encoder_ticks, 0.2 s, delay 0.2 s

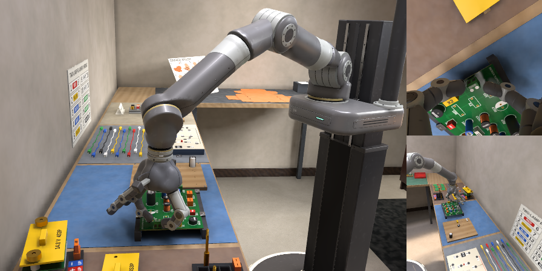R joints -22 66 -12 60 -7 63 48, 752 182 29, 3 -4 -100, 58 -81 5, 27, tips 0 -26 157, 30 121 160, 0 24 160, -30 122 160. Torso joints 802. Base. Camera 1043 994 518, -43 -85 -29, -90 44 3
1801,2795,1914,2732,1965,2770,2599,27,0,-26,157,30,121,160,0,24,160,-30,122,160,802,0,0,2048

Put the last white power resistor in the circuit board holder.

1816,2742,1916,2771,1953,2786,2552,17,0,-22,158,30,124,157,0,19,160,-30,124,157,802,0,0,2048
